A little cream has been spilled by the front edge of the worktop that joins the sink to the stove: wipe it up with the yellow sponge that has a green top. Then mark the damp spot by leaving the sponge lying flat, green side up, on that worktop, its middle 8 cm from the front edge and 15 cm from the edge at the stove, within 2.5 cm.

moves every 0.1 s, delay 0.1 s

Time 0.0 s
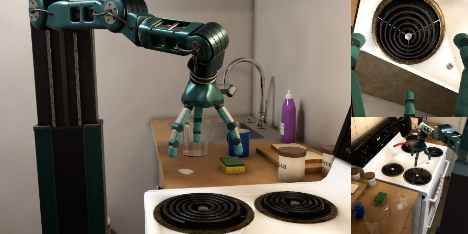C510 R515553465500600500510500401148t500416653i573542653m427542653e470477490

hold
R502500503500499500500t500506500i495497500m505497500
R505500507500498500500t500512500i490494500m510494500
R505500507t500511500i490494500m510494500
Rt500509500i491495500m509495500
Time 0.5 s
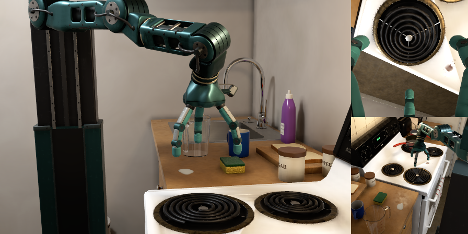C510 R517553467500600500512500401130t500426653i564537653m436537653e471477491

R501500501t500506500i491495500m509495500
Rt500505500i491495500m509495500
Rt500505500i491495500m509495500
Rt500507500i497498500m503498500
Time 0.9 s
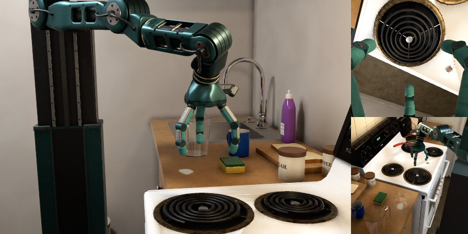C510 R517553467500600500512500401110t500434653i553531653m447531653e472477491

Rt500508500i497498500m503498500
R501501501499500500500t500499500i496498500m504498500
R506503503498502501500t500508500i482489498m518489498
R512507507496505502500t500501500i499500500m501500500
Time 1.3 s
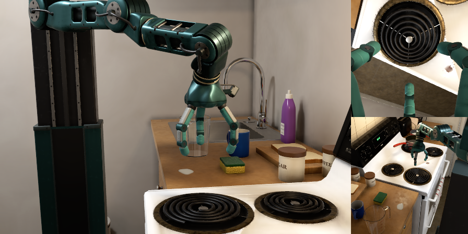C510 R517554467500600499512499401101t500438653i549529653m451529653e472477491

R518513512493508502500t500507500i496498500m504498500
R525516518491510502500t500500499i509505500m491505500e513518519
R530518525490513502500e513532526
R532521534490516502500e510537532
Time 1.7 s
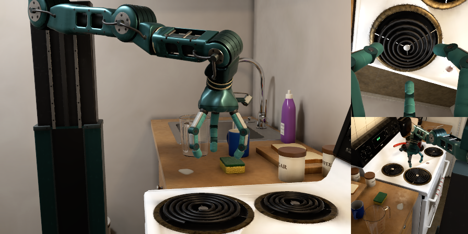C510 R527560474495599488497488401095t500443652i548528652m452528652e477486500

R534521542490519500500t500499500i502501500m498501500
R533521551492521498500
R530520559494522496500
R526519567497523495500
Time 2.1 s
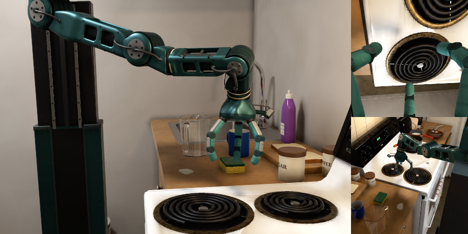C510 R541569494491597478468477408099t500442652i550529652m450529652e480502516

R520517572500523494500
R515515575502522493500
R509513575505520493500
R505509572508518493500
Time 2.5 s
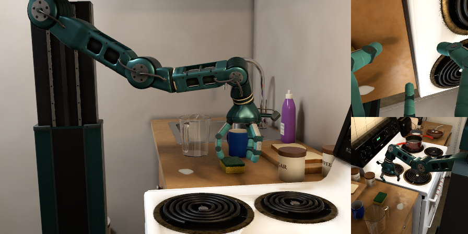C510 R548575525493598483440482422099t500442652i550529652m450529652e477517534

R500506566509516494500
R498504557509513495500
R496502546508510496500
R497501534507507497500
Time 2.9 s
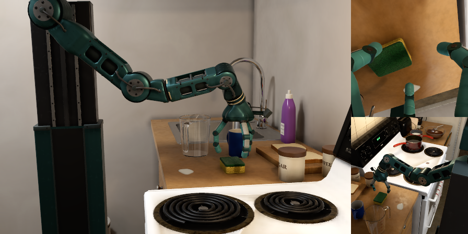C510 R548577550498600496425496434099t500442652i550529652m450529652e470527544

R497500521505504498500
R499500508502502499500
hold
R500500500
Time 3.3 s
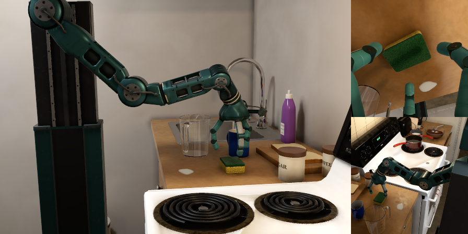C510 R547577555500600500422500437099t500442652i550529652m450529652e468529546

hold
R500500500
R499505499
R498513499
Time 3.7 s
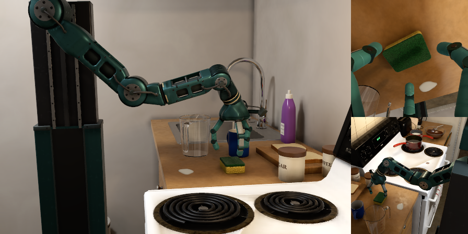C510 R548577556500600500422500437099t500442652i550529652m450529652e468529546

R497522499
R498528500
R499527500
R499521500
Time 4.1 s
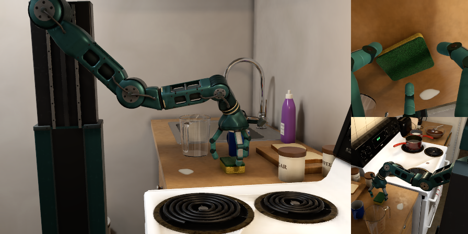C510 R547587555500600500422500437099t500442652i550529652m450529652e467530546

R500512500501500500500
hold
R500500500500500500500
Rt500502500i498499500m502499500
